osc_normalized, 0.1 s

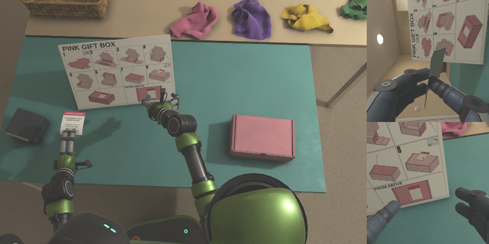R 609 -120 171, 73 -9 -67, -19 -98 -7, 75, tips 0 -47 145, 12 45 147, -12 45 146. L 516 217 201, 99 -15 -5, -3 13 -99, 0, tips 0 7 145, 12 -4 147, -12 -6 146. Base. Camera 67 -111 1309, 35 -6 -93, -18 -98 0

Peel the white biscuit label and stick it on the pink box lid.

[0.000, 0.000, 0.000, 0.000, 0.000, 0.000, -0.20, 0.000, 0.000, 0.000, 0.000, 0.000, 0.000, 0.000, 0.000, 0.000, 0.002, 0.002, -0.001, 0.000, 0.000, 0.000, 1.00, 0.000, 0.000, 0.000, 0.000, 0.000, 0.000, 0.000, 0.000, 0.000, -0.050, -0.152, -0.021]
